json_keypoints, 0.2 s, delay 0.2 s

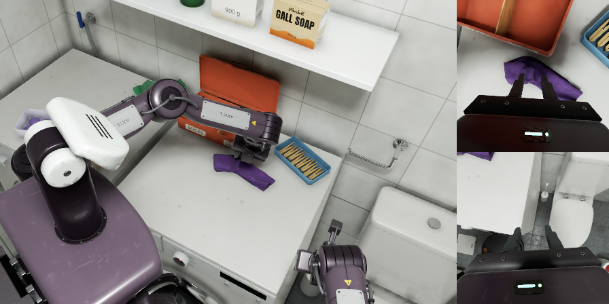R 481 -230 160, 35 27 -90, 57 -82 -3, 50. L 643 193 74, 14 39 -91, 58 -77 -24, 35. Base. Camera -32 -420 1118, 47 47 -75, 75 -66 5
{"right": {"points": [438.8, -262.8, 267.8, 460.9, -201.3, 161.2, 501.1, -258.6, 159.5]}, "left": {"points": [626.0, 145.4, 182.9, 658.7, 171.5, 67.2, 626.8, 213.7, 80.5]}, "base": [0.0, 0.0, 0.000]}

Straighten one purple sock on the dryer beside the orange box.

{"right": {"points": [437.9, -261.6, 268.5, 460.0, -200.3, 161.8, 500.1, -257.5, 160.2]}, "left": {"points": [627.1, 94.3, 210.5, 661.5, 72.4, 92.7, 652.4, 139.2, 97.0]}, "base": [0.1, 0.1, 0.000]}
